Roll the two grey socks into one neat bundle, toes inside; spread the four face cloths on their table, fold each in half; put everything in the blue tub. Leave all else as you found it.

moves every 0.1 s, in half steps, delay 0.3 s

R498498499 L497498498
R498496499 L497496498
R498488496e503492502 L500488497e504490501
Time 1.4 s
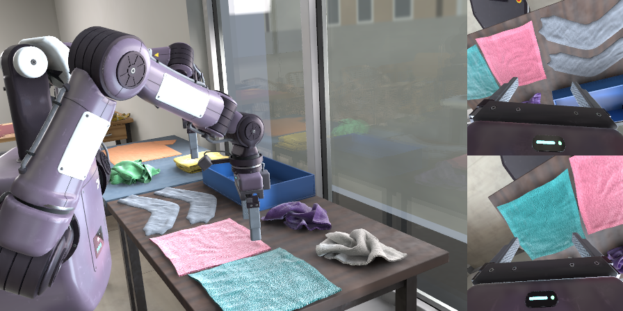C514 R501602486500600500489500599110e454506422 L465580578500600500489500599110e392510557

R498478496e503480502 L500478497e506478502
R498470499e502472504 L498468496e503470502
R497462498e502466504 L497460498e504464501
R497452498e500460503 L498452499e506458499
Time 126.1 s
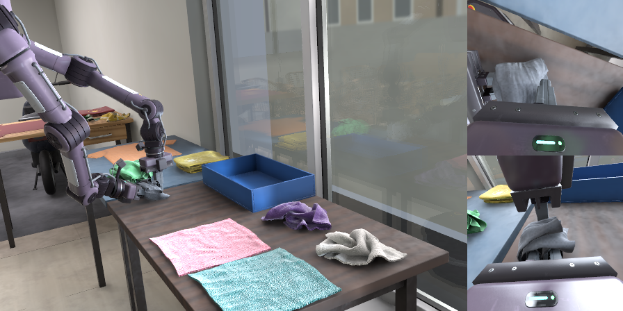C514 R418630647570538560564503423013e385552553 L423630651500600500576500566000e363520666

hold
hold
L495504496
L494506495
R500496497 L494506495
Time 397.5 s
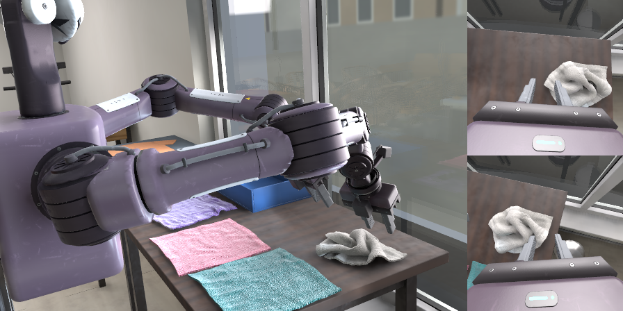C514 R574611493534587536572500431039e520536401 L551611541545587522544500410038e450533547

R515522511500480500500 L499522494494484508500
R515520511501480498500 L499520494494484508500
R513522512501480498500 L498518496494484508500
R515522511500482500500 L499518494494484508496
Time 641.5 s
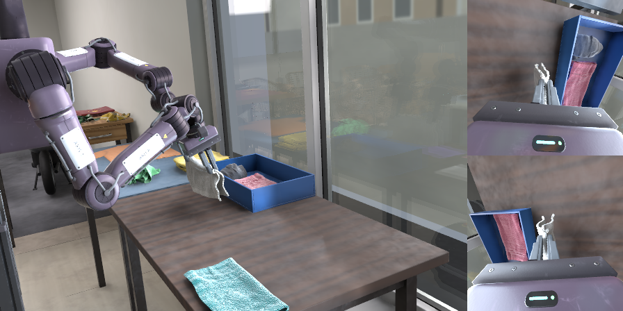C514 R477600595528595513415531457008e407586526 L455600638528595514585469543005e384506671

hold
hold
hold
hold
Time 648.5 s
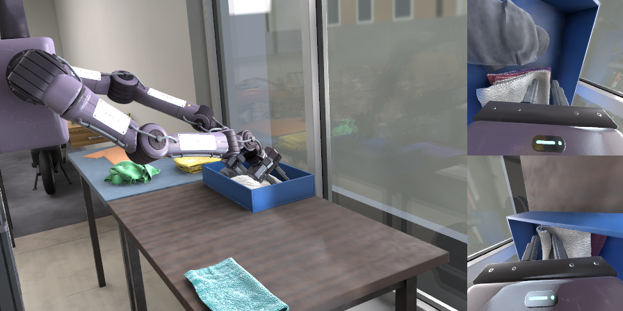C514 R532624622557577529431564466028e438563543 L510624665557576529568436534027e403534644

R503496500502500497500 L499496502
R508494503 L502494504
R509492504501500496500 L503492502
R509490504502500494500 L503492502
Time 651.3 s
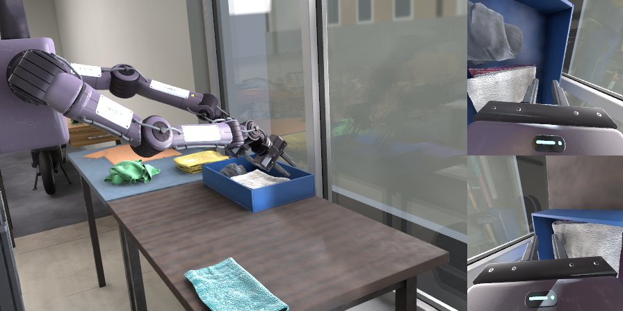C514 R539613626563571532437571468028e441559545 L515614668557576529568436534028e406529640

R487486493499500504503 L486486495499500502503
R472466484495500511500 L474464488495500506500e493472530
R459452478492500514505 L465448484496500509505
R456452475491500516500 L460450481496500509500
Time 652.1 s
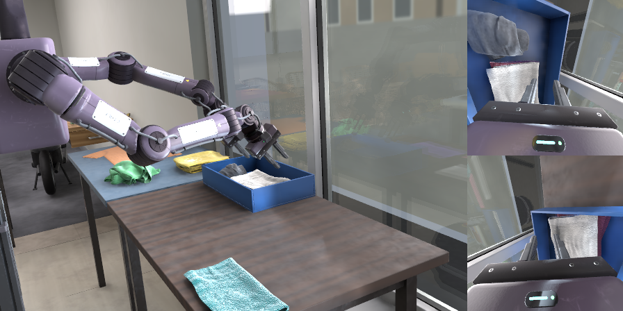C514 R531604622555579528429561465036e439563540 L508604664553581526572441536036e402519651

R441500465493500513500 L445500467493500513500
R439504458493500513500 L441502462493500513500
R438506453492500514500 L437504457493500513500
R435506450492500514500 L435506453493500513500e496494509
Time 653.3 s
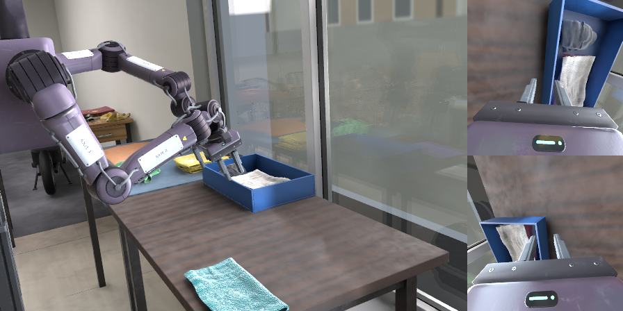C514 R491605593528595514415531457036e414583529 L469605637528595514585469542036e393509663

R440516449493500513500 L438516450494500515500
R444514454493500513500 L442514453495500514500
R447516457493500513500 L447516457495500511500
R449520461495500511500 L451518462496500509500
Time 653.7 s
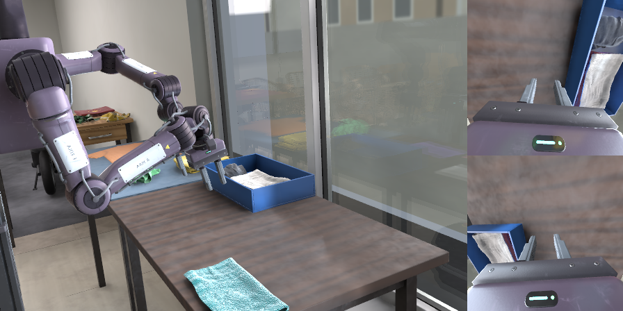C514 R477609581518598510413521456036e402587525 L455609625518598509587480544036e392511664

R454522464496500509500 L453522466496500509500e507512493
R457524467494500508500 L455524467494500508500
R466520475495500506500 L467518474495500506500
R484510488 L485508489
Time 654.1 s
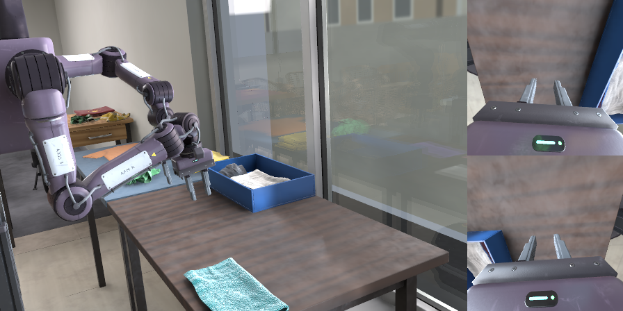C514 R467612573511599506411512455036e392589522 L445612617511599506589488545036e393514664

L497502498
hold
hold
hold
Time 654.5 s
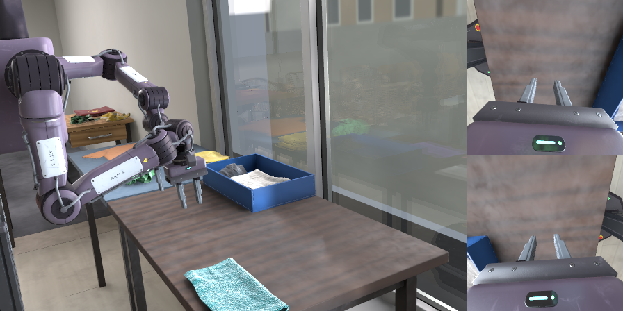C514 R461616567506600503411507455036e386589519 L438616612506600503589493545036e394516663

hold
L502498501
R500500500 L504500501
hold
hold
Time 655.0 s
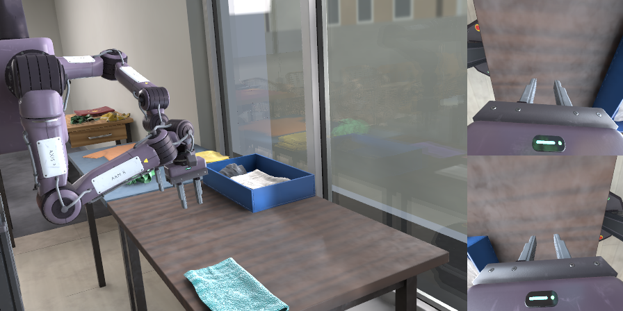C514 R461616568506600503411507455036e386589519 L438616612506600503589493545036e394516663

hold
hold
B500495500
B500488500
B500480500
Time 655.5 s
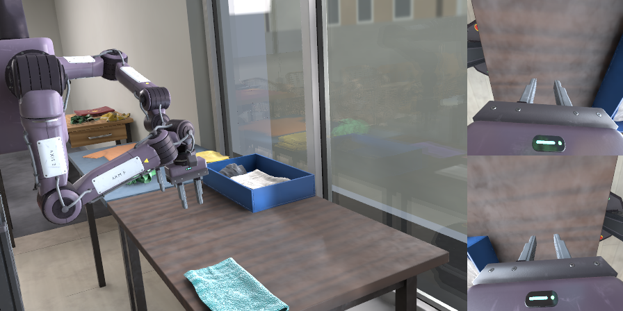C514 R461616568506600503411507455036e386589519 L439616612506600503589493545036e394516663

L500498493 B500472499
B499464499
B499458499
B499453499
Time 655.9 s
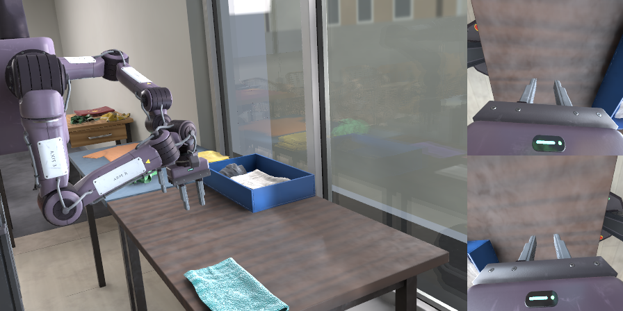C514 R463616564506600503411507455036e388589515 L441617609506600503589493545036e396516658

B500448499
B500444499
B499440499
R500500497 B499438499
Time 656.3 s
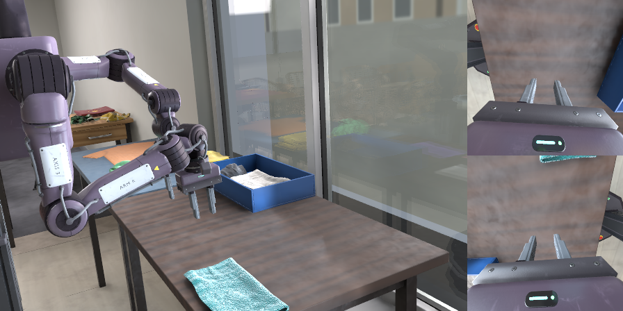C514 R473616544506600503411507456036e396589499 L450616589506600503589493544036e404516642

B499436499
B499436498
B499436498
B499437499
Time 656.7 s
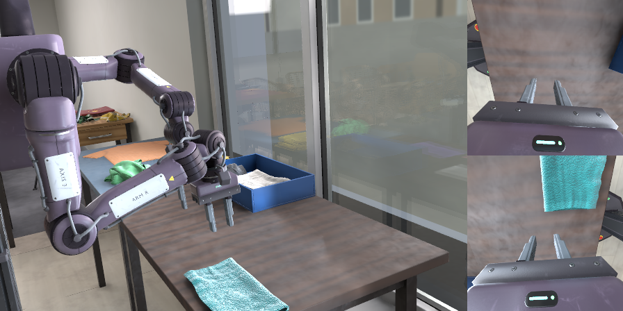C514 R485616520506600503411507456036e408589475 L463616564506600503589493544036e416516618

B499439499
B499443499
B500447499
B500452499
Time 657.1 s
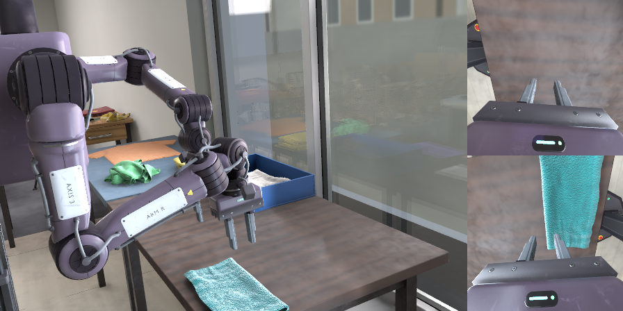C514 R496616496506600503410507456036e420589449 L474616541506600503590493544036e429516592

B499458499
B499464499
B500471499
B500479499
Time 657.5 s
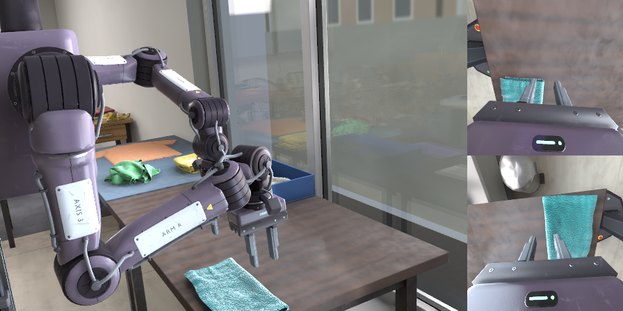C514 R508617472506600503410507456036e431589427 L486616517506600503590493543036e440516570

B500486500
hold
hold
hold
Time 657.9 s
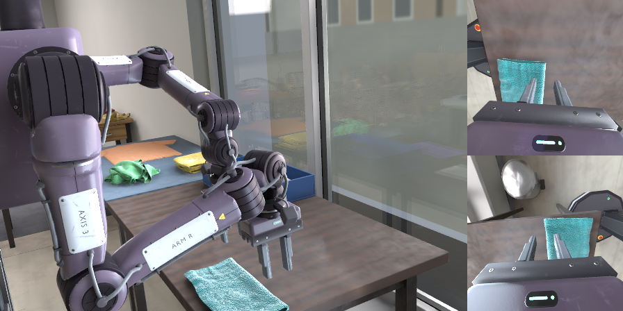C514 R512616462506600503410507457036e436589415 L491616506506600503590493543036e446516558

hold
hold
hold
R496524499498500506500 L494524498499500504500
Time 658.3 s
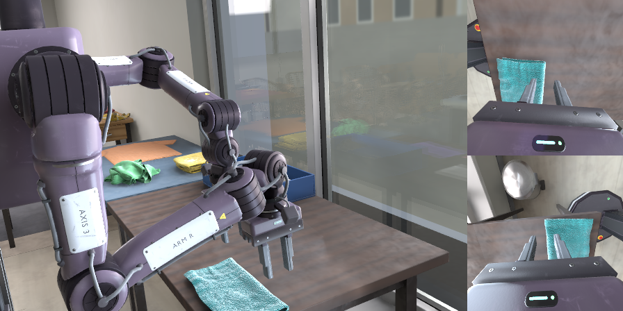C514 R513616461506600503410507457036e437589414 L491616506506600503590493543036e447516557

R490548500496500509500 L488548499496498509500
R490552500495498511500 L487552498495498511500
R493546500495498511500 L488546499495500511500
R496538499495500511500 L491538499495500511500
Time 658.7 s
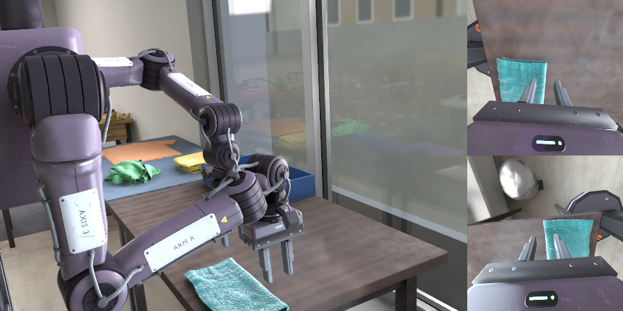C514 R513619461504600502410505457036e437589414 L491618506505600503590495543036e447518557

R496532499495500511500 L494532498495498511500
R496526499496498509500 L496528499496498509500
R497524498497498508500 L497524500495500506500
R498518499498500506500 L498516499495500506500
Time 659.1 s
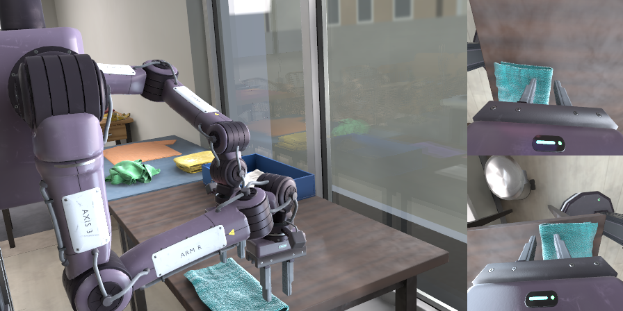C514 R511630461495600497410494456036e439589414 L489630505495600498589506544036e448524554

R499510502496500505492 L498510499497498508492
R496504499 L495504496
R494502495499500502484 L492500497500500500484
R489498495 L489500495
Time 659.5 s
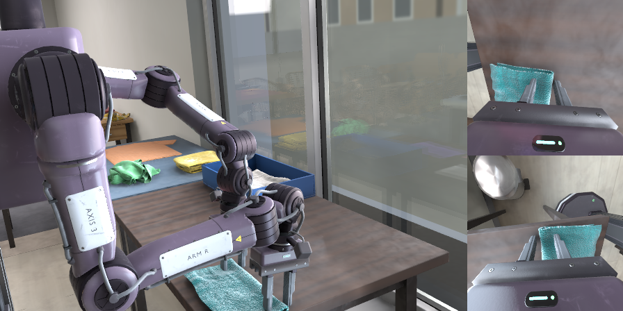C514 R511635461489599495411488455036e441589416 L489635505489599495589512544036e449528552

R487498493500500500476 L488500496500500500491
R489500495 L488500496500500500500
R492500494 L491500499
R494500495 L494500498
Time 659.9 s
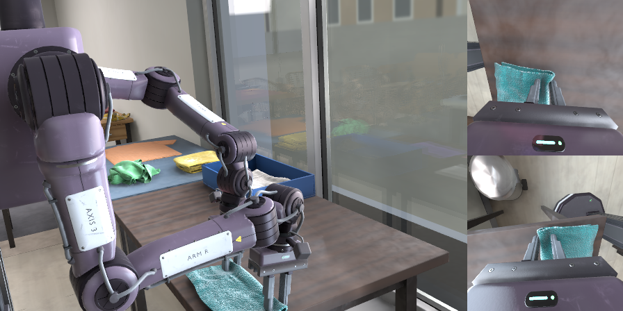C514 R510635460487599494412486456017e441589416 L487635504487599494588514545014e449529552

hold
hold
R498500499500500500494 L496500499500500500494
R498502499500500500494 L496500499500500500494
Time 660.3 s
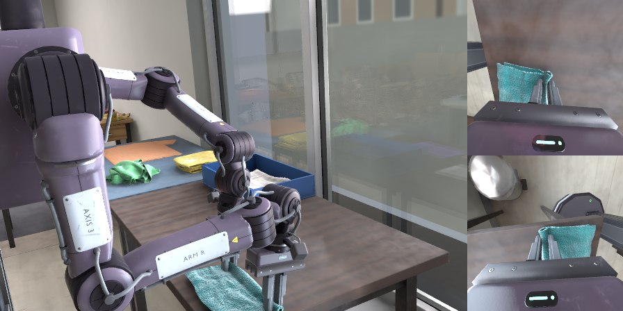C514 R508635460488599494412486455013e439589416 L486635504488599494588514545011e449529552

R497502498500500500494 L497500500500500500494
R497500498500500500494
hold
hold
hold
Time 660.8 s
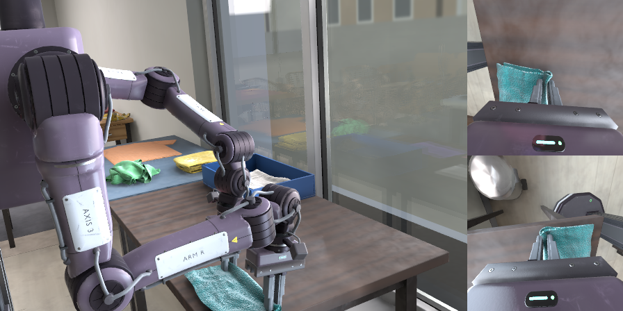C514 R508635460488599494412486455008e439589416 L486635504488599493588514545009e449529553

hold
L497502500501500498490
hold
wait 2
R492492494502500494500 L492490497504500495500e500488503
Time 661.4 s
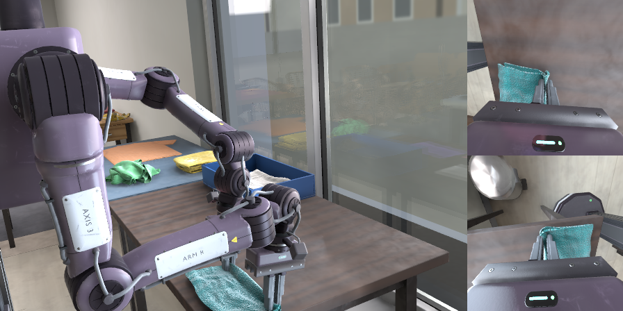C514 R508635460488599494412486455007e439589416 L486635504488599493588514545004e449529553

R486480492505500489500 L486478495505500489500
R484470491508500486500 L485470494508500486500
R487466493506500485500 L486466495508500486500
R491462496506500485500 L491460496508502486500
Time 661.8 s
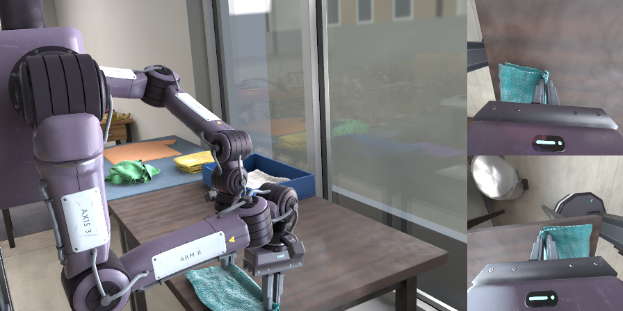C514 R508634460489599495411488455007e438589415 L486634504489599494588512545004e449528553

R494456495508500486500 L492456497508500486500
R494450495508500486500 L494452498509500484500
R495450496506500485500 L495450496509500484500
R495452496507500483500 L497452498509500484500
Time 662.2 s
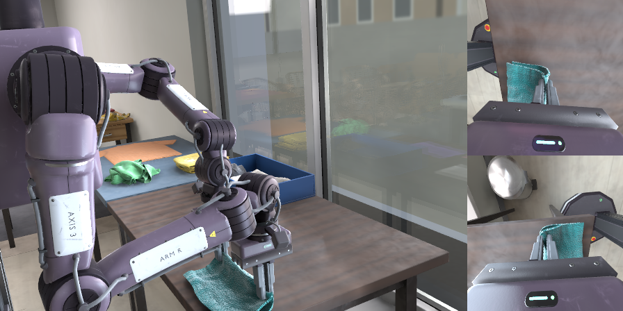C514 R505626458502600501411502455007e431589410 L483626502501600501589499545004e447523557

R496456499509500484500 L496456499508500486500
R499462504505500489500 L499462504507500487500e499474504
R505468511503500492500 L505466511504500491500e496472505
R510470520502500494500 L510470520503500492500
